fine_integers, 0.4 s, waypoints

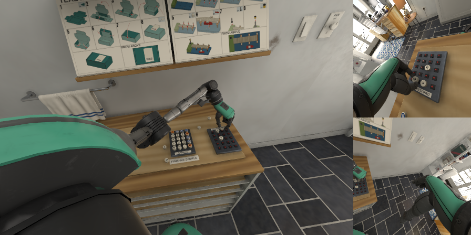R 482 -72 1281, 0 0 -100, 100 0 0, 96, tips 15 -12 123, 21 106 124, 4 106 125, -13 107 122, -28 104 102. L 591 220 814, 0 1 -100, -5 100 1, 6, tips 16 -32 124, 16 -62 126, 7 -44 66, -10 -42 59, -21 -41 53. Base. Head 43 34. Camera 129 60 1284, 51 56 -65, 67 -73 -10
48191,-7250,128058,22216,22208,14,9600,1493,-1202,12307,2112,10564,12424,394,10632,12533,-1255,10667,12163,-2815,10435,10223,59087,21977,81417,847,-31401,-120,595,1594,-3225,12423,1558,-6207,12597,670,-4432,6622,-1018,-4169,5919,-2150,-4071,5339,0,0,0,7498,6008

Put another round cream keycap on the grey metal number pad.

48167,-7264,128066,22218,22216,-9,9600,1492,-1200,12307,2112,10562,12425,393,10631,12533,-1256,10665,12164,-2815,10434,10224,59470,21920,80661,138,-31407,-120,0,1666,-3724,12313,1536,-5731,12446,661,-4442,6531,-1032,-4175,5869,-2103,-4074,5283,-12,-19,-1,7495,6006
